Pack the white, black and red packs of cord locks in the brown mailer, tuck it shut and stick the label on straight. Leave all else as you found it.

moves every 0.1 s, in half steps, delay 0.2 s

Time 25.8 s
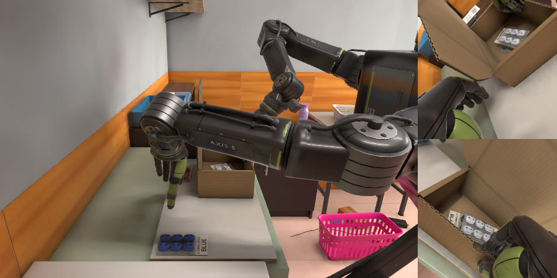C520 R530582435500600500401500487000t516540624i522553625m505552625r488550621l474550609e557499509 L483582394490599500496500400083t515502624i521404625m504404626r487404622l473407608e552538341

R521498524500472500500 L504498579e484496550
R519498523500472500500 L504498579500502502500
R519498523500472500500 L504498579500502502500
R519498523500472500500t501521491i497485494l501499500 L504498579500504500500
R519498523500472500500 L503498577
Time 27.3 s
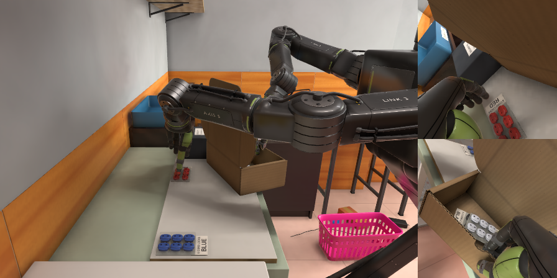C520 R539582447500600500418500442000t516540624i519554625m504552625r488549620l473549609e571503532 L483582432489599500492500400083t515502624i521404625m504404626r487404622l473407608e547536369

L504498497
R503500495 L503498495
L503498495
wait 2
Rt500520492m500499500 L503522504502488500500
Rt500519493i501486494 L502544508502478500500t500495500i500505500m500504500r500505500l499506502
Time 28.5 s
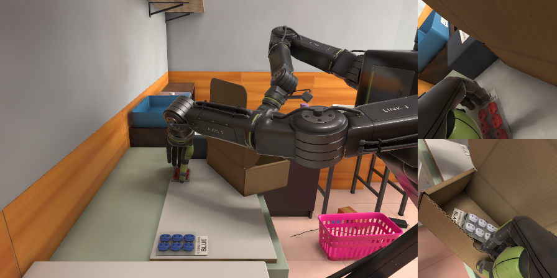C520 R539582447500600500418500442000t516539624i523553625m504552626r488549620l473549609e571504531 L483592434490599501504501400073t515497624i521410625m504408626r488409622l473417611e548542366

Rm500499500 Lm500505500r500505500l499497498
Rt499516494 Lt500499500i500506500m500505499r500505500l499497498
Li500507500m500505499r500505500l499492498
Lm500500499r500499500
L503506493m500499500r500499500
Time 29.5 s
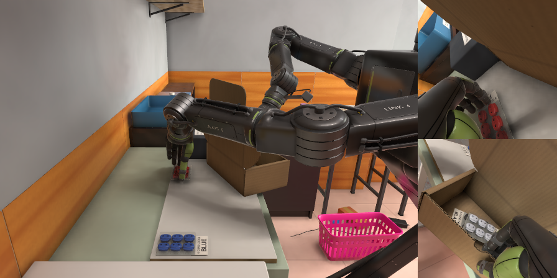C520 R539582447500600500418500442000t516540624i520553625m504552626r488549621l473549609e571503531 L484588432490599501504501400068t515499624i521417625m504415625r487416622l472410609e548541366

R483500475500524500500 L506474399t501479500i500510500m500505500l500501500
R479500467500530500500 L502480391t500481499i500511499m500506499r500502500
R479500466500532502500 L498480390r500502500
R479500467500532502500 L491482396t500483499r500502500l500502500
R479500467500532500500 L486486401r500502500e510486469
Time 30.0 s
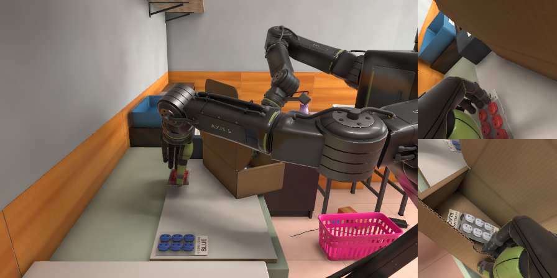C520 R535582442501600500410501457000t515539625i520552625m504552626r488551621l473549609e566504525 L484581407489599500504500400065t515496625i521416625m504415625r487417622l472411609e550538347

R477500468500532500500 L483488406
R477500468500530500500t500512496i500492497m500499499 L482488410
R480500473500526500500t500504499i500497499m500500499r500499500e477496446 L499484414500498500500r500502500l500501500
R485500478500522502500t500499500i500501500m500501500r500501500l500501500 L521482420500496500500
R493500487t500497500i500504500m500503501r500504500l500504500 L550482437500496500500
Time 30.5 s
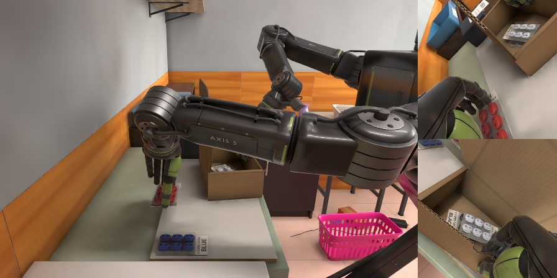C520 R528582433501600501401501486000t514538625i520552625m504552626r488551621l473550609e556503508 L480578379490599500504500400065t515496624i521417625m504415625r487419622l472413609e554535336

R501500496498504500500t500496499i500506500m500506500r500506501l501503500 L573482459500494500500l500501500
Rt501488499i500513500m500511499r500510500l499518500 L583482479500494500500e563500416
R502494502m500511499l499513500 L583482495500494498500
R500484502t501495500r500508500l500508500 L584482512500494498500
R500470502t500498500i501505500m500506500r500509500l500507500 L583484528500494500500
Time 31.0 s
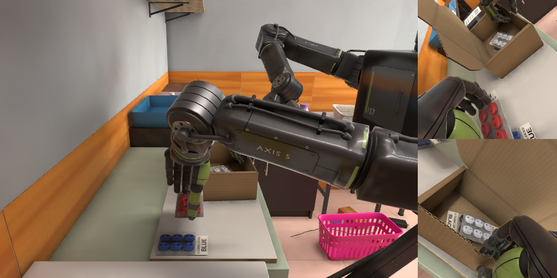C520 R527582431501600500400501491017t515529624i520562625m504561625r488559621l472561610e554503505 L495574368489599500509500400065t515496624i521417625m504415625r487420622l473415609e566536318

R501452504498498502500t500488500i501515500m500514500r500519500l501516500 L573484547500494500500
R500442508496494503500t500479500i500523500m500517500r500523500l498524499 L560486565
R494458520493488504500m500516500r500518500l500519499 L541488581500496498500
R488482531491484504500m500512500r500510500 L525490591l500501500e470492524
R484494540489484506500t500496500 L511492596502498500500
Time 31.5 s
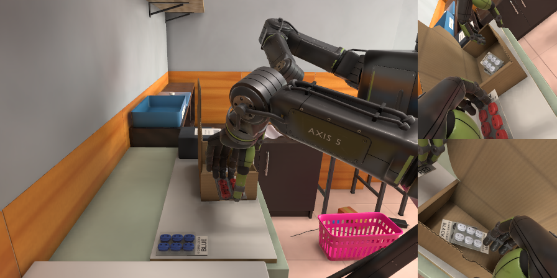C520 R526571432499600498401499488057t515511624i521584625m504581625r487584622l472586609e558498508 L514570379489599499514500401065t515496624i521417625m504415625r487420622l473415609e576535308

R480492545489484506500m500503500 L501494596502498500500
R481492547489482506500 L497496595500498500500
R479494549489482506500 L496496593500498500500
R479494547489482506500 L494496591
R480494545489484506500e543518550 L494494591500498502500e458490564
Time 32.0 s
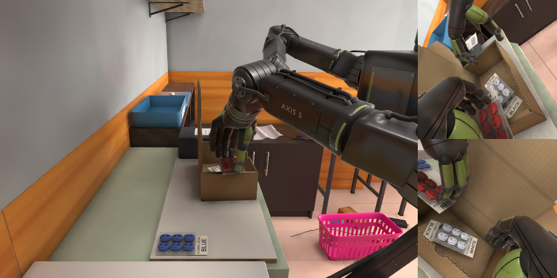C520 R520569444494599487405491471070t515504624i521589625m504589625r487590622l472591609e569504529 L515569407490600498516500401065t515496624i521417625m504415625r487420622l473416609e563534322

R484498540489484506500 L495494585e463486560
R484500534489482506500 L496494570
R489506527489482504500 L498498539
R492508520489484504500 L500498512
R496504509
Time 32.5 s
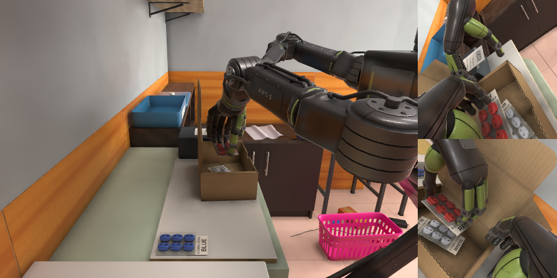C520 R515569454492597477410483459070t515504624i521589625m504589625r487590622l472591609e578509539 L514568426490599498517500401065t515496624i521417625m504415625r487420622l473416609e554532335

R500498500498498502500
hold
hold
L504526497500496500500
L505554497500492500500
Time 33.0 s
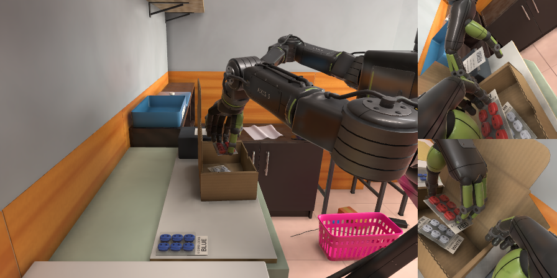C520 R514570455492596472413479455070t515504624i521589625m504589625r487590622l472591609e581511542 L514568426490599498517500401065t515496624i521417625m504415625r487420622l473416609e554532336

L507566494500490500500
L505560495500492500500t501486500i499508499m500504499l500501500
L504544497t500495500i500503500m500502500
R502498500 L502526500t500501500i500499500m500499500r500499500l500499500
L502510500t500503500i500497500m500497500r500496500l500498500
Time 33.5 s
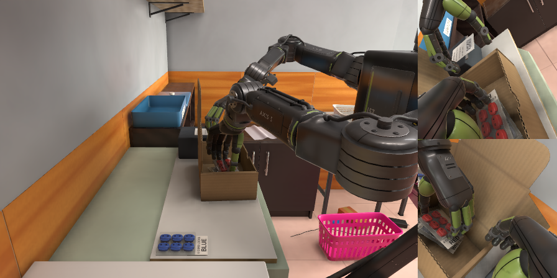C520 R514570455492596472413479455070t515504624i521589625m504589625r487590622l472591609e581511542 L514582426490599498523500403066t515496624i521416625m504415625r487420622l473417609e555538335

Lt500505500i500495500m500495500r500494500l500494500
Lt500506500i500489500m500492500r500484500l500489498
Lt500501500i500493500r500485500
Lt500498500m500497500r501487499
Lr500498500
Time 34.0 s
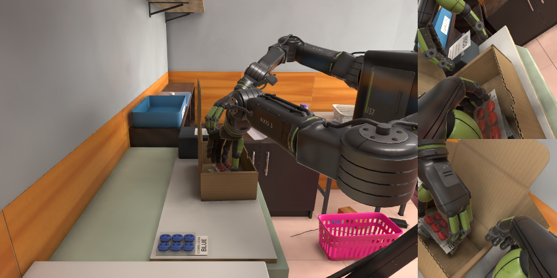C520 R514570456492596472413479455070t515504624i521589625m504589625r487590622l472591609e581511542 L514585426490599498523500403081t515503624i521407625m504408625r487408622l472407608e555540335

Lr500503500
hold
hold
L502468500500498500500i500501501r500501500
L504434501502494500500t500493500i500508500m500506500r500506500l500506502e496464499
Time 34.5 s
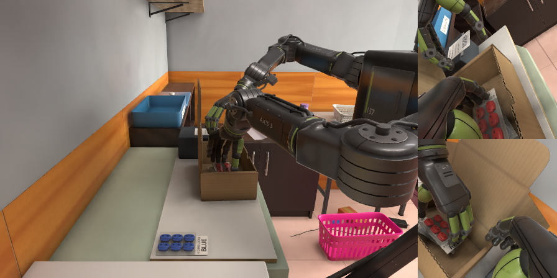C520 R514570456492596472413479455070t515504624i521589625m504589625r487590622l472591609e581511542 L514585426490599498523500403079t515500624i521406625m504406625r487405621l473406607e555540335

L509410504506484501500t500487500i500512500m500512500r500512500l500512502e498452492
L513406503512474500500t500487500i500511500m500512500r500512500l500513501
L513408503514468497500t500488500i500512500m500512500r500512500l500509499
L513416503516466497500t500489500i500512500m500512500r500512500l500509499
L509424502516466499500t500491500i500512500m500512500r500512500l500510500
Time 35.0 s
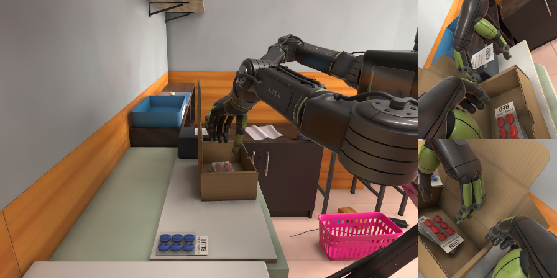C520 R514570456492596472413479455070t515504624i521589625m504589625r487590622l472591609e581511542 L516563427491600503540507409051t515486624i521420626m504420625r488419621l473421609e555530333

L506432499514466499500t500491500i500505500m500505500r500510500l500505500
L501440496514466497500t500498500i500505500m500505500r500505500l500504500
L496446493516466497500t500497500m500504500r500503500
L494448491516466499500t500499500i500501500m500501500r500501500
L494450491514466499500t500493499i500504499m500502499e504476497
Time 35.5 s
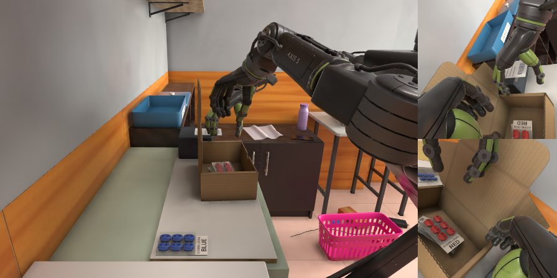C520 R514570456492596472413479455070t515504624i521589625m504589625r487590622l472591609e581511542 L517546427490599514567517428029t515476624i521433626m504432626r488433621l473430609e556523331

L492454491514466497500t500498500i500502500e502472502
L490456490514466497500t501493498i500505499m500503499
L490458490516466499500t500501500i500499500m500500501
L490458490516466499500m500499501
L487460488514466499500
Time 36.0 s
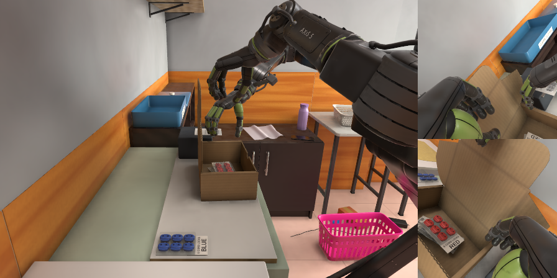C520 R514570456492596472413479455070t515504624i521589625m504589625r487590622l472591609e581511542 L514535426487596523585523453019t515470623i521437625m504435625r488433621l473431609e557518331

L485462487514464499500
L483462487514464497500
L482464489514466497500
L475466489514466499500
L464472485514466499500
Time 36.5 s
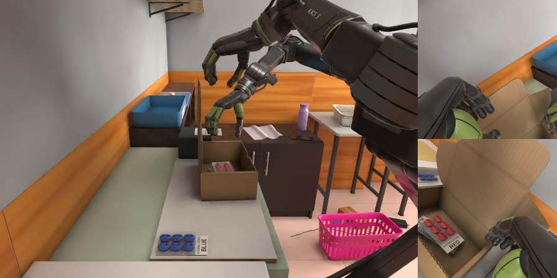C520 R514570456492596473413479455070t515504624i521589625m504589625r487590622l472591609e581511542 L508524423479593531596525489024t515473624i521434625m504433626r488433621l473431609e557512334

L452482485514470499500
L446492484510476500500e495496513
L465498489506486499500
L489498496
hold
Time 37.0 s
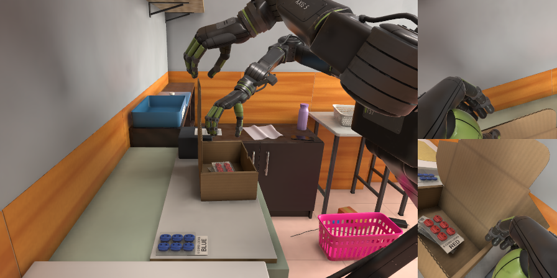C520 R514570456492596473413479455070t515504624i521589625m504589625r487590622l472591609e581511542 L497520420472590534596524515024t515473624i521434625m504433626r488433621l473431609e555511337

hold
R499512486500498500500 L503524495
R497524476 L502552491498500502500t500496501i500504501m500506500r500505500l500505500
R498530478500506500500 L500556492
R499524486498512500500 L501542496t500496500i500505500m500506500r500505500l500505500
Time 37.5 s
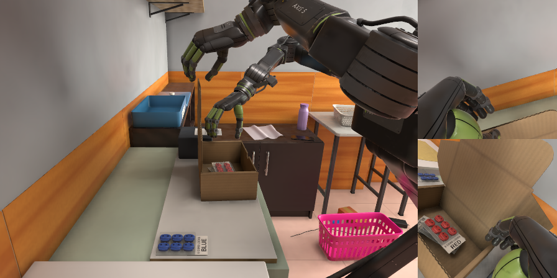C520 R514573454492596472413480454070t515504624i521589625m504589625r487590622l472591609e580511542 L496524420472590534596524516024t515473624i521434625m504434626r488433621l473431609e555512337

R503514495498510502500 L504524499t500494500i500507500m500506500r500505500l500505500
R506512499 Li500507500m500506500r500505500l500505500
Lt500495500i500507500m500506500r500505500l500505500
R502510498501500496500 Lt500494499i500507499m500506499r500505500l500505500
Rr499499501 Lr500505500l500505500
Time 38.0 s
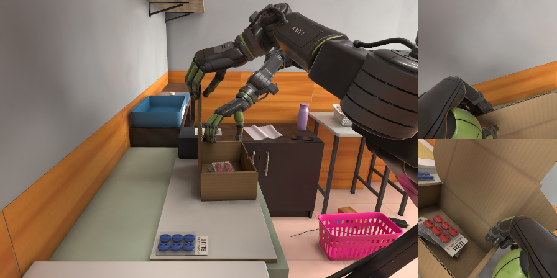C520 R514576452488595472411477460071t515504624i521589625m504590625r488591621l472591609e577516540 L496532419471590534596525515005t515464625i521445626m504445626r488443622l472441609e555517335

L502498498500498502500t500499499i500502499m500501499r500507500l500507500
L508500498499498515500t501491497i499504498m500502499r500507500l500502500
L514502499498498529500t502483494i499507497m500504498r500502499l501502500
Rm499499500 L518504498499498535500t502478492i499510496m500505498r501505498l501503499e507510484
L518506498497496537500
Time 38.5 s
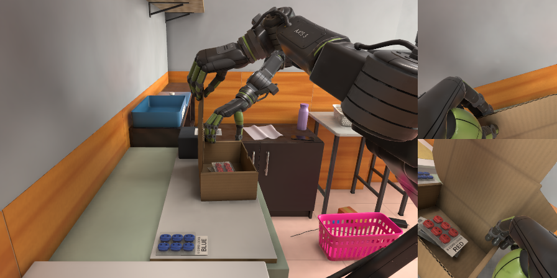C520 R513575452488595472411477460071t515504624i521589625m504590625r488590621l472591609e577516540 L497532419465587533593532516000t515464624i521449625m504448625r487449623l472445610e555518335

L518508498498496539500r501505498
Rm500499500 L520512500498498539500
Rr499499501 L520516500498500539500
L518518498496500540500m501503498
R502510500 L516522499495500538500e500530498
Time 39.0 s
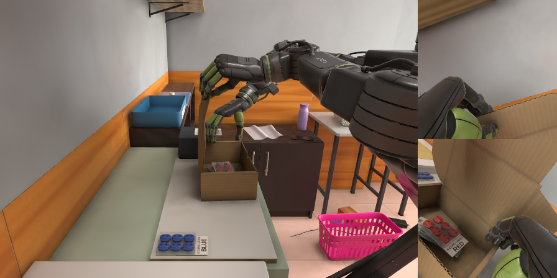C520 R514575452487595472411477460071t515504624i521589625m504590625r488590621l472591609e576516540 L502532420434568532574566515000t515463624i521449625m504449625r487449622l472445610e556524331

L514524499495500538500
Rr499498502 L512528500495500538500
Rm500498500 L512530500495500538500
Rr499498501 L510532500495500538500t501482493i499512495m500505498e500540502
Rm500499500 L508534498495502538500e502536508
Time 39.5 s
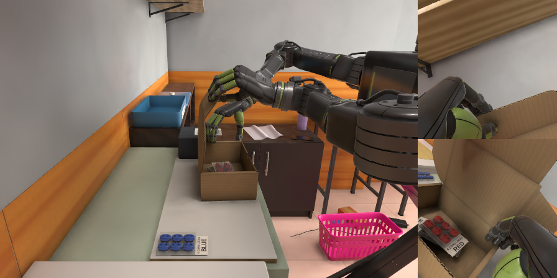C520 R514575452487595472411476460070t515504624i521589625m504589625r487590622l472591609e577516540 L506535420414541531546588510000t516461624i521448625m504448625r487449622l472445610e557533330

L506536499493502538500e501532506
L504538499491500536500
L502538500491500535500
Rm500501500r500498500 L500538498489502535500
L500538498487502535500
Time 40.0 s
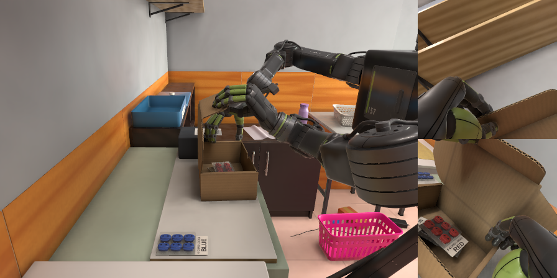C520 R514575452487595472411476460070t515504624i521589625m504589625r487590622l472591609e576516540 L508541420405511531513599504000t516461624i520448625m504448625r487449622l472447609e557541332

L500536498488500533500e497518513
L500524498494500520500
hold
hold
Rr499497501 L500508498497500495500t500487495i500509496m500504498r501503499
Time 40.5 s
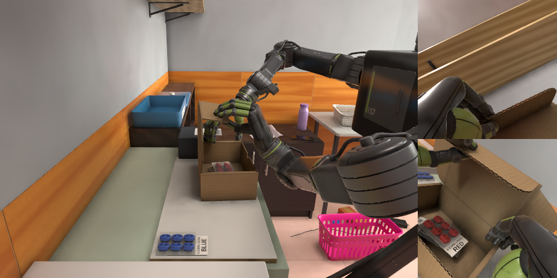C520 R514575452488595472411477460070t515504624i521589625m504589625r488590621l472591609e577516540 L509546420405491531489599496000t515461624i520449625m504448625r487449622l472448609e557544333

L504512497492498489500t500495499i500503499m500501500r500501500
L505514497491498487500t500501500i500499500m500499500r500499500l500499500
L503512495492498489500t500503500i500496500m500497500r500496500l500496500
L501510496492496489500t500505499i500494500m500495499r500497499l499494500
L501508496491496487500t500508500i500490500m500492499r500488499l500489500
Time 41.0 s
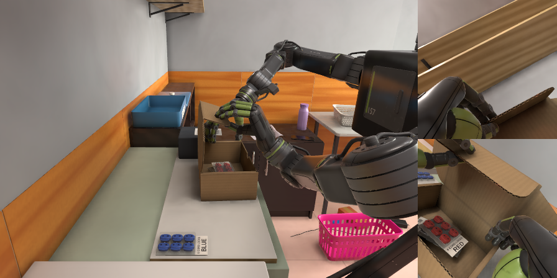C520 R514575452487595472411477460070t515504624i521589625m504589625r487590622l472591609e577516540 L510548420405498531495600491002t515463624i521446626m504446626r487447623l472448609e558544332

L501508496491494484500t500505500i500491499m501491499r500489499
L499508496485492478500i500493499m501493500r501490499l500493500
L500508498482490473500r501499500l500496500e499476494
L500508498482488471500i500501499r500502500e495470497
L496508501481486469500i500504499m500502499
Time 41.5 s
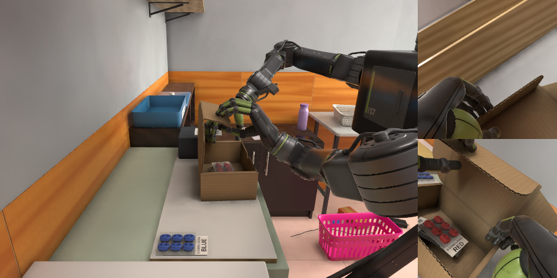C520 R514575452487595472411477460070t515504624i521589625m504589625r487590622l472591609e577516540 L510550419405518524513597479024t515470624i521430625m505432625r488433622l472435609e558540329

L494508501481484469500i500506499m500504499
L494508501481484469500i500506499m500506499r500501500
L494508501483484469500i500506499m500507499e486474521
L494508499487486474500i500506500m500507499e487476519
L496506499490490482500i500505500m500506499
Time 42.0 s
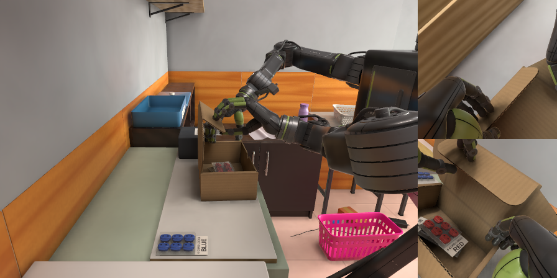C520 R514575452487595472411477460070t515504624i521589625m504589625r487590622l472591609e576516540 L510553419410543508539587468022t515470624i521434625m504432626r487436622l472434609e556535332

L502498498496496480500m500504499
L508490498501500475500m499500500
L516484497504500469500m500498501
Re498500498 L520484496503500465500m500498501e504468491
L523484493503500465500e506462491
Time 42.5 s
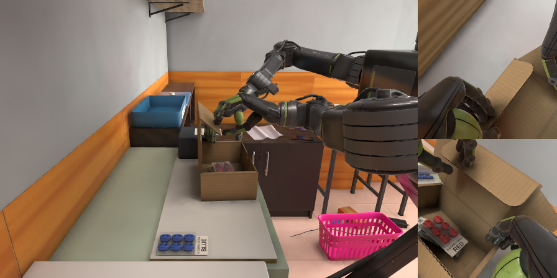C520 R513575452487595472411477460070t515504624i521589625m504589625r487590622l472591609e576516540 L511553419421562501558574466017t515470624i521438625m504438624r487436622l472434609e555530334

L526488489501498465500i499501500
L528490486501498463500
L529492484499498464500t500506500i500493501m500493500r500494500l500494500
L529490484497498464500t500515500i500483500m500487499r500490500l500487500
L529490484497498466500t500505500i501493500m500492500r500495500l500495500
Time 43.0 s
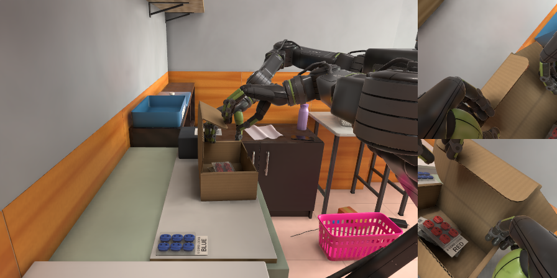C520 R513575452487595472411476460070t515504624i521589625m504590625r487590622l472591609e576516540 L519551416449586501581549468020t515471624i520437625m504435625r487435622l472432609e557520330

L529482474505496466500t500510500i500490500m500490500r500487500l500491500
L532474459514496469500t500506500m500493500r500491500
L532466447524496477500i500494500m500495500e553494430
L526464438531496483500r500499500
L511468433534494487500
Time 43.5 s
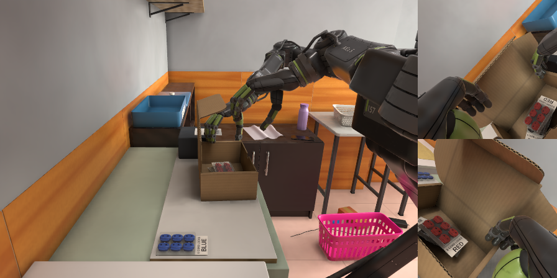C520 R513575452487595472412476460070t515504624i521589625m504590625r488589622l472591609e576516540 L527547409473596505592527472048t515485624i521422626m504421625r487420622l472419609e561517324

L492478432536494487500
L472494432536494487500
L456506431534494489500
L446514435531494490500
L441518442529494490500
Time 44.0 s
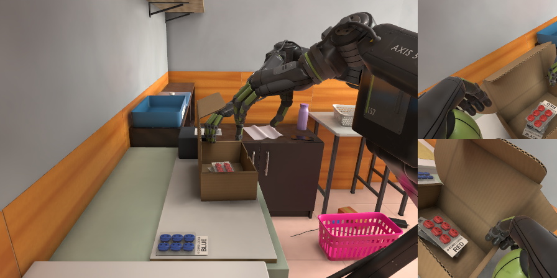C520 R513575451487595472411477460071t515504624i521589625m504590625r487590622l472591609e577516540 L526541393484592535596522485050t515486624i521421625m504420625r487420622l472419609e581523304

Rr500498500 L434522446531494492500
L427526450535494491500
L425528460534494489500
Rr500498501 L425528472534494489500e484520509
L424530489534492489500e473522516
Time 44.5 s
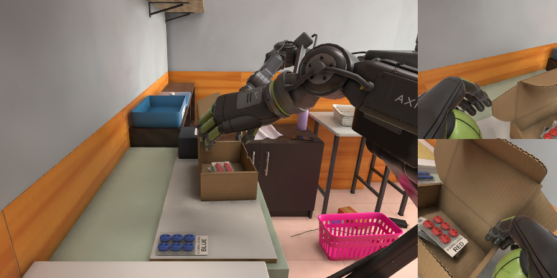C520 R513575451488595472411477460071t515504624i521589625m504590625r487590621l472591609e577516540 L506548378492577563599514496050t515486624i521421625m504420625r487420622l472419609e591532298

L427532501534492489500e462530524
Rm500499500 L429532514534492489500e453536532
L434528526533492489500e454536536
L458518543523496493500e460524533
L482508555512498498500e470510524
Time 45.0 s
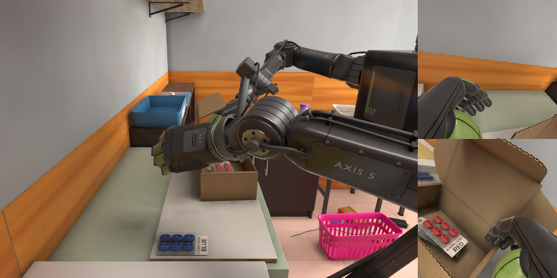C520 R513575451487595472411477460070t515504624i521589625m504589625r488590621l472591609e577516540 L488554379494557582600503505050t515486624i521421625m504420625r487420622l472419609e583538303

L498500539e484496511
Le495496503
Rr499499501
hold
hold
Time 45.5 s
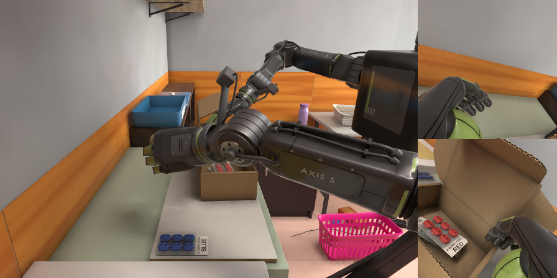C520 R513575451487595472411477460070t515504624i521589625m504589625r488590621l472591609e577516540 L484556388494550586600501506050t515486624i521421625m504420625r487420622l472419609e577541308

hold
L500500502
L498500502
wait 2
Rm500500501
hold
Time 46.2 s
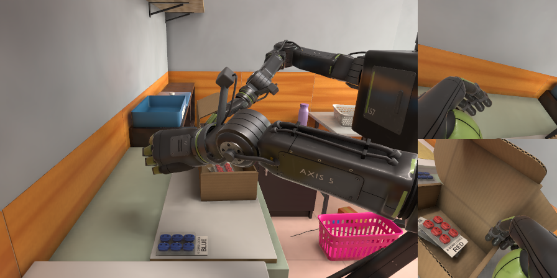C520 R513575451487595472411477460070t515504624i521589625m504589625r488590621l472591609e577516540 L484556388494550586600501506050t515486624i521421625m504420625r487420622l472419609e576541308

L512498498
Rr499499501 L527500494
Rm500500499 L536502495500500498500
Rr499500501 L531502500
L523502503
L521502504
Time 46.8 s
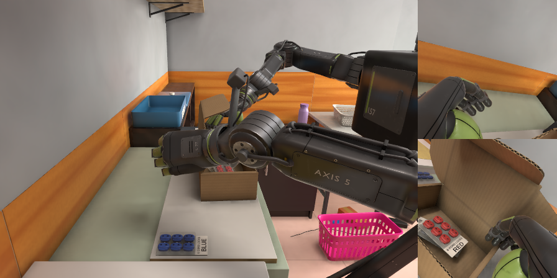C520 R513575451487595472411477460070t515504624i521589625m504589625r487590622l472591609e577516540 L490557387495550586600500506050t515485624i521421625m504420625r487420622l472419609e581540305

L522502506
L522502506
L520502508
L520500508t500502500
L520500510
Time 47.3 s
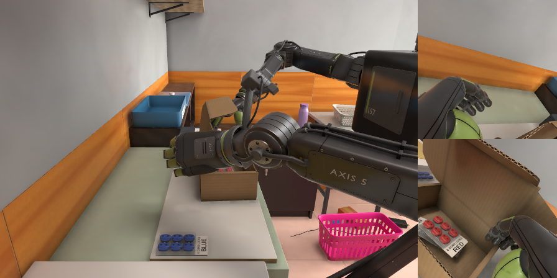C520 R513575451487595472411477460070t515504624i521589625m504589625r487590622l472591609e577516540 L495558388495550586600500506049t515484624i521421625m504420625r487420622l472419609e583540303

Rr500500501 L519502513t500504500
L519502513
Rt502501500 L519502513t501504501
L514500509t501505501
L507500507
